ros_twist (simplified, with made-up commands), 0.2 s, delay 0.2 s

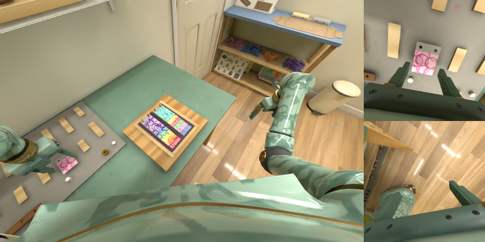R 439 -457 15, 0 0 -100, 0 -100 0, 110. L 297 441 53, 0 0 -100, 71 -71 0, 65. Base. Camera 143 -7 532, 51 -6 -86, -11 -99 0

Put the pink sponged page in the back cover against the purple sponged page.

right_twist: {linear: {x: 0.000, y: 0.000, z: 0.000}, angular: {x: 0.00, y: 0.00, z: 0.00}}
right_gripper: {position: 0.110}
left_twist: {linear: {x: -0.002, y: 0.002, z: -0.044}, angular: {x: 0.00, y: 0.00, z: 0.00}}
left_gripper: {position: 0.065}
cmd_vel: {linear: {x: 0.000, y: 0.000}, angular: {z: 0.00}}
